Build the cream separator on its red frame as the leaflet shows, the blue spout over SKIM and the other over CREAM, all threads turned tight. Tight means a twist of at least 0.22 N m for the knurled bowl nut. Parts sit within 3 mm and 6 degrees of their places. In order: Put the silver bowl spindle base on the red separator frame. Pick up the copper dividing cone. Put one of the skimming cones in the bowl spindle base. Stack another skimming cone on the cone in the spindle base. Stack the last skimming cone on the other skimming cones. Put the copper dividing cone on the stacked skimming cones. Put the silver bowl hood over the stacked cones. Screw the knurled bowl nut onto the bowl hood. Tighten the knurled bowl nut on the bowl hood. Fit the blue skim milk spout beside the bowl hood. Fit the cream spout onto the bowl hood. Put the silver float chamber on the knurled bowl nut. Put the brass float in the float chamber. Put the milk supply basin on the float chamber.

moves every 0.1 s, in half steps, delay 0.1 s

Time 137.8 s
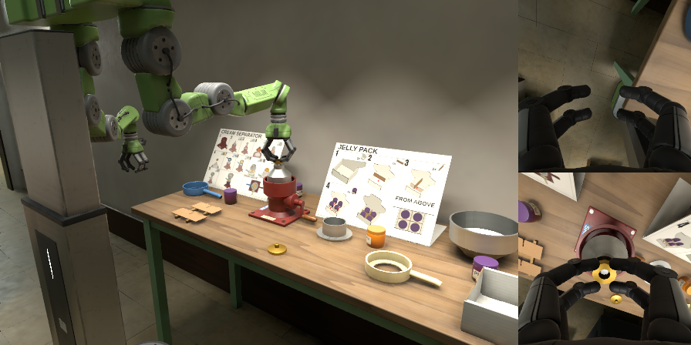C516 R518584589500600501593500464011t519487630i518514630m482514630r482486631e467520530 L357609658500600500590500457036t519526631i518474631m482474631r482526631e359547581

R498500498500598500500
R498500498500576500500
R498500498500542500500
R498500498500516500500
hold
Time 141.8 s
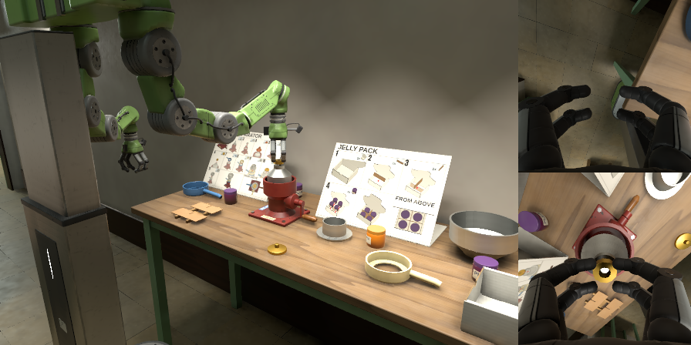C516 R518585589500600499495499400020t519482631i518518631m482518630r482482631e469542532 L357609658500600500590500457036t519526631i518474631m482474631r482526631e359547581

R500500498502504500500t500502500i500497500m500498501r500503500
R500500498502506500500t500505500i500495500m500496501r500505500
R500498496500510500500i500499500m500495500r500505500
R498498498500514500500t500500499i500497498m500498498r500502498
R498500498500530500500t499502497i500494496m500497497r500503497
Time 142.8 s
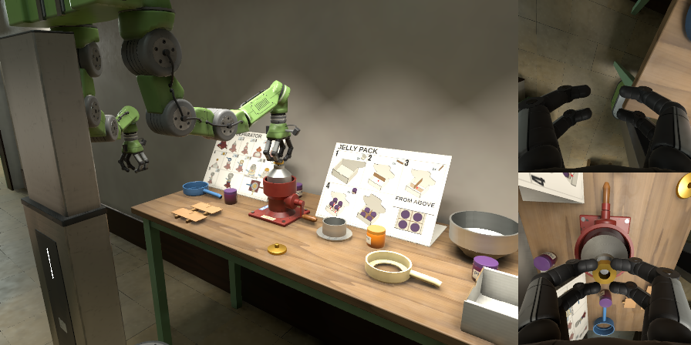C516 R518585589500600500439500420015t518484630i518515630m482514629r482486629e469539532 L357609658500600500590500457036t519526631i518474631m482474631r482526631e359547581

R498498498500616500500t500505497i500492496m500494497r500506497
R498498496500614500500i500491496r500507497
R498498496500614500500
R498498496500614500500
R498498498500614500500i500491495e500488500
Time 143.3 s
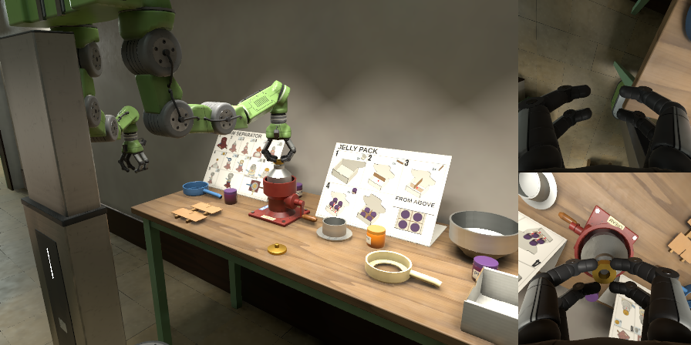C516 R518585589500600500402500522015t518484630i518515630m482513629r482486629e468534531 L357609658500600500590500457036t519526631i518474631m482474631r482526631e359547581

R498498498500614500500
R498498498500614500500
R498498496500616500500
R498498496500614500500
R498498498500614500500
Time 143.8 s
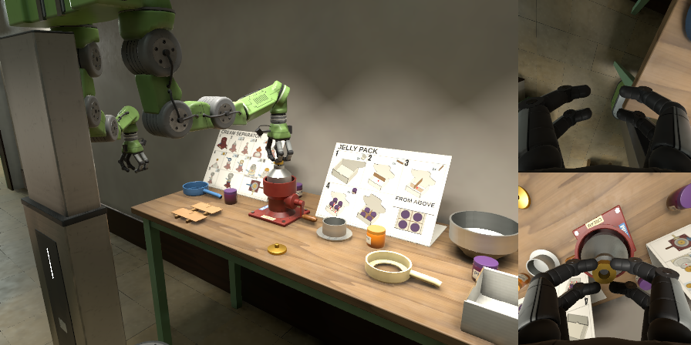C516 R518585589500600500460500591015t518484630i518515630m482513629r482486629e468530530 L357609658500600500590500457036t519526631i518474631m482474631r482526631e359547581

R498498498500614500500
R498498498500614500500
R498498498500614500500e500488500
R498498498500614500500e500500500
R498498498502616500500
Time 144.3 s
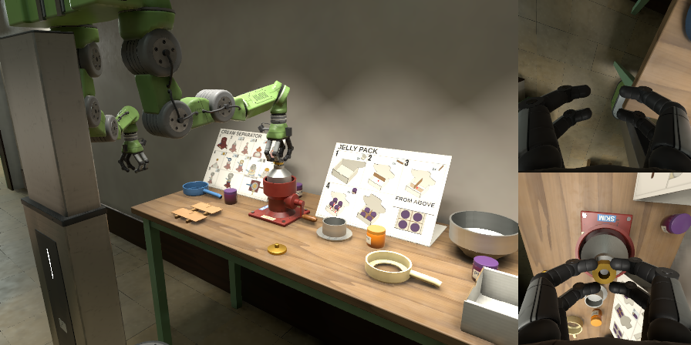C516 R518585589500600500566500575015t518484630i518515630m482513629r482486629e467525530 L357609658500600500590500457036t519526631i518474631m482474631r482526631e359547581

R498498498500616500500e500502500 Le500498502
R498498498500614500500e502508502 Le500494502
R498498498500614500500
R498498498500614500500
R498498498500614500500
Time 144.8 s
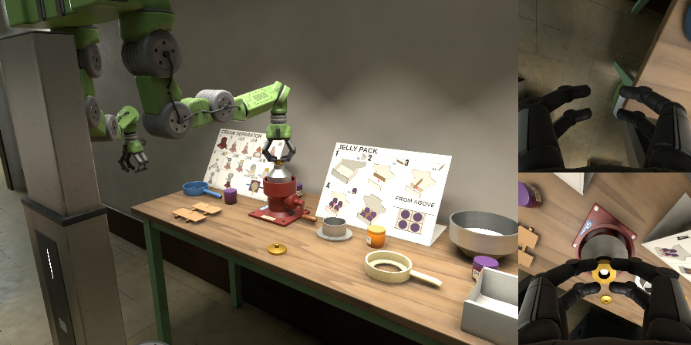C516 R518585588500600500598500481015t518484630i518515630m482513629r482486629e467525530 L357609658500600500590500457036t519526631i518474631m482474631r482526631e359546581

R498498498500614498500
R498498498500612498500
R498498498500596500500
R500498498500576500500
R500498498500544500500
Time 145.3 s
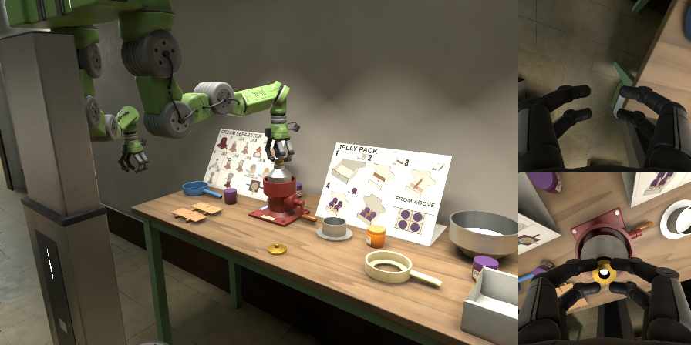C516 R518585588500600500542500409015t518484630i518515630m482513629r482486629e467519530 L357609658500600500590500457036t519526631i518474631m482474631r482526631e359546581

Ri499493496m500496498r500505498
Rt500503498i499494497m499497498r499504498
hold
Ri500495498m500498499r500503499
R498498498500498500500t500501499i500498499m500499499r500501499e500506500
R498498498500494500500t500499500i500501500m500501500r500499500
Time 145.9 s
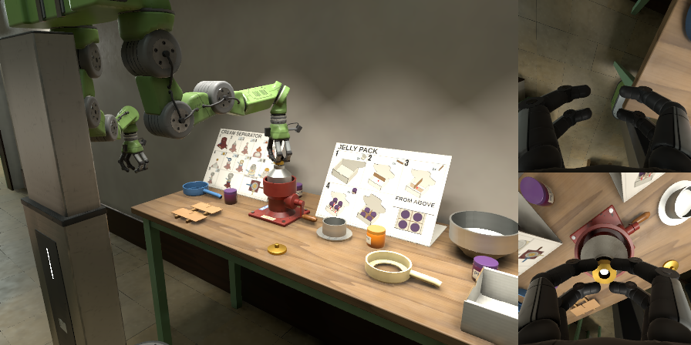C516 R518585588500600500530500405015t518484630i518515630m482513629r482486629e468519530 L357609658500600500590500457036t519526631i518474631m482474631r482526631e359546581

R500498498500480500500t500498500m500502500
R500498498500462500500t500497500i500502500r500498500
R498498498500430500500t500498500m500502500r500498500
R498500496500400500500
R498500496500386500500m500502500r500498500
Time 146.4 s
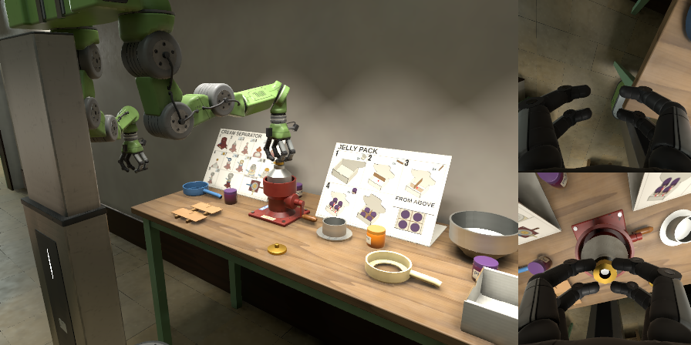C516 R518585589500600500564500423020t518482630i518517630m482516629r482484629e467520530 L357609658500600500590500457036t519526631i518474631m482474631r482526631e359547581

R500500496500384500500m500502501r500498501
R500498498500382500500t500500501
R500498498500384500500
R498500498500384502500
R498500498500384502500
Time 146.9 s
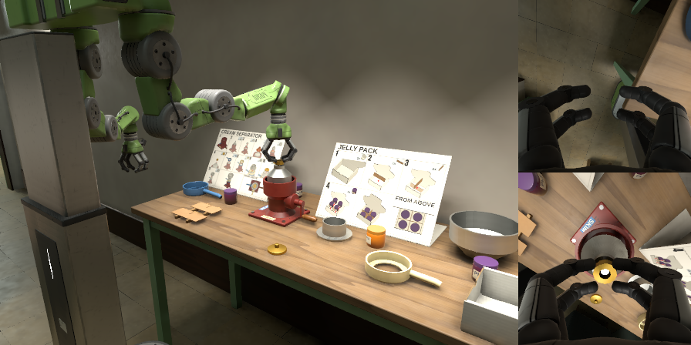C516 R518585589501600500600500508020t518482631i518518630m482518630r482483630e467525530 L357609658500600500590500457036t519526631i518474631m482474631r482526631e359547581

R500498498500382500500
R500498498502382500500
R498500496500384500500
R498500496500384500500
R500498498500384500500
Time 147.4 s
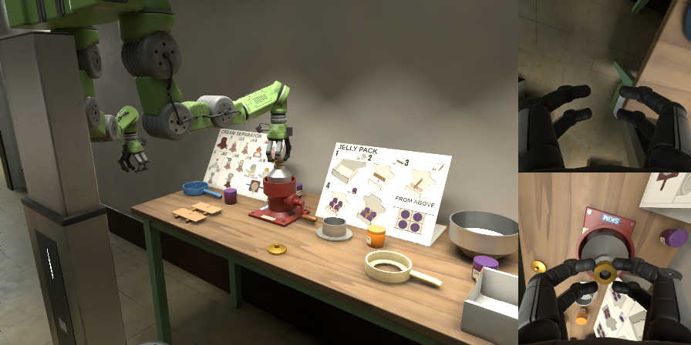C516 R518585588500600500532500595020t518482631i518518630m482518630r482482630e467529530 L357609658500600500590500457036t519526631i518474631m482474631r482526631e359547581

R500498498500382500500
R500498498500382500500
R500500498500384500500
R500498498500384500500
R498498498500384500500
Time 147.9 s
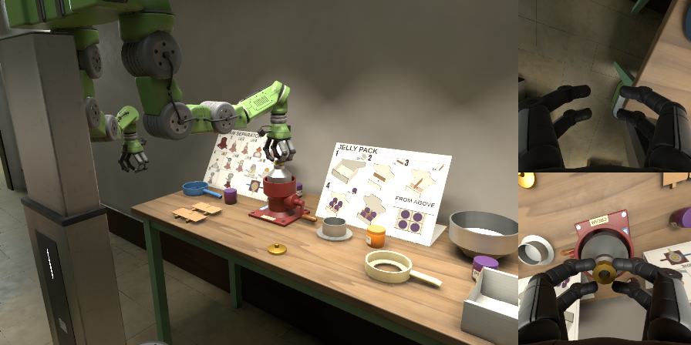C516 R518585589500600500441500581020t518482631i518518630m482518630r482482630e468534531 L357609658500600500590500457036t519526631i518474631m482474631r482526631e359547581

R498498498500382500500
R498500498500382500500
R500500498500384500500
R500498498500384500500
R500498496500384500500
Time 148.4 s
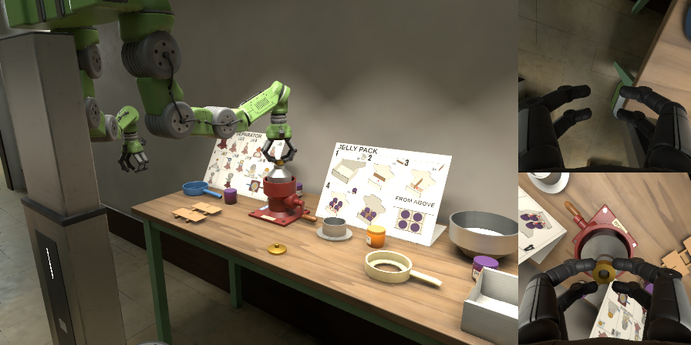C516 R518585589500600500403500478020t518482631i518518630m482518630r482482630e468538531 L357609658500600500590500457036t519526631i518474631m482474631r482526631e359547581

R498498496500384500500
R498498498500384500500
R498498498500386500500
R500500498500402500500
R500498498502424500500
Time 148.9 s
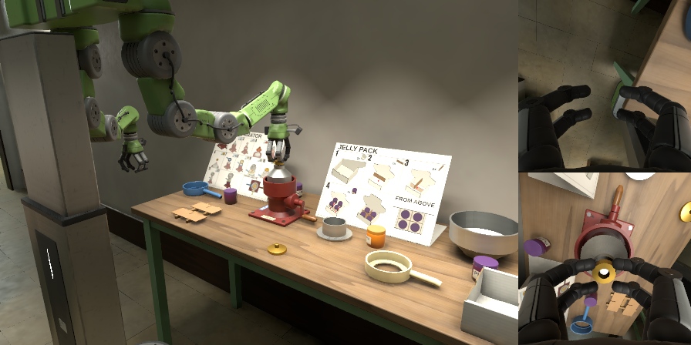C516 R518585588500600499470499405020t518482631i518518630m482518630r482482630e469541532 L357609658500600500590500457036t519526631i518474631m482474631r482526631e359547581

R500498498502458500500
R498500496500486500500
hold
hold
R500498498500502500500t500504499i500498500m500498500r500502500
R500498498500504500500t500502500i500499500m500499500r500501500
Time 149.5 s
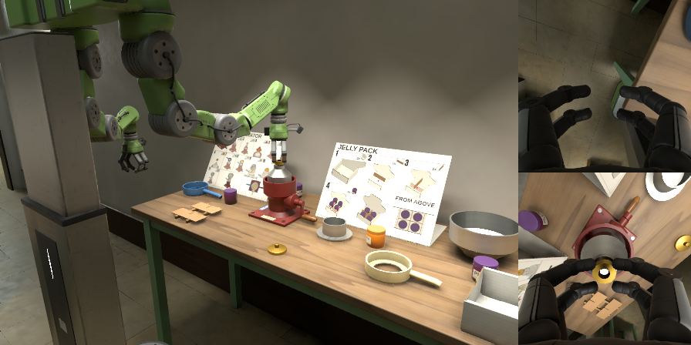C516 R518585588500600500496500400020t518482631i518518630m482518630r482482630e469543532 L357609658500600500590500457036t519526631i518474631m482474631r482526631e359547581

R500498498500510500500t500503498i500495498m500495498r500505498
R498498498500516500500t500503500i500496500m500496500r500504500
R498500498502530500500t500502499i500497499m500497499r500503499
R498500498502548500500t500503499i500494497m500495498r500506498
R498500498500578500500t500505497i500491495m500492496r500508496
